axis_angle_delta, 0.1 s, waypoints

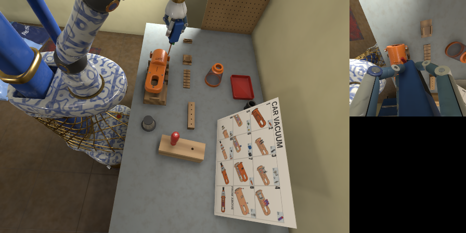R 441 225 1007, -4 -4 -100, 76 -65 0, 28, tips 0 -15 142, 21 14 145, -25 -8 140. Base. Camera 432 -482 1582, 6 44 -90, 100 5 8

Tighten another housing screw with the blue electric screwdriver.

position: 0.0 -0.2 1.4; rotation: -0.32 -0.02 -0.95 0.4; gripper: 1.2; thumb: -0.1 0.5 -0.2; index: -4.0 -2.5 -4.1; middle: 5.0 1.2 -2.9
base: 0.0 0.0 0.0
